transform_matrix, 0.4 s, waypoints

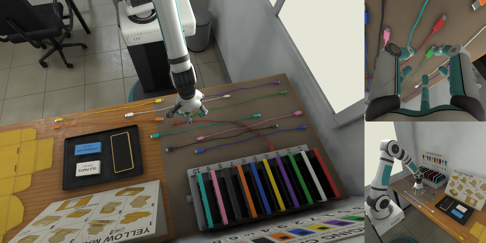R 503 122 879, 1 13 -99, -93 35 3, 67, tips 0 -42 147, 39 -13 147, 24 33 146, -25 33 147, -39 -13 147. Base. Camera 843 25 1599, -38 6 -92, 20 98 -2
matrix: -0.355 -0.935 0.014 0.503 -0.926 0.354 0.130 0.122 -0.126 0.034 -0.991 0.879; gripper: 0.067; thumb: 0.000 -0.042 0.147; index: 0.039 -0.013 0.147; middle: 0.024 0.033 0.146; ring: -0.025 0.033 0.147; little: -0.039 -0.013 0.147
base: 0.000 0.000 0.000

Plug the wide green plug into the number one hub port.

matrix: -0.272 -0.962 -0.003 0.496 -0.955 0.270 0.124 0.135 -0.119 0.037 -0.992 0.849; index: 0.040 -0.013 0.147; middle: 0.024 0.034 0.146; little: -0.040 -0.012 0.146
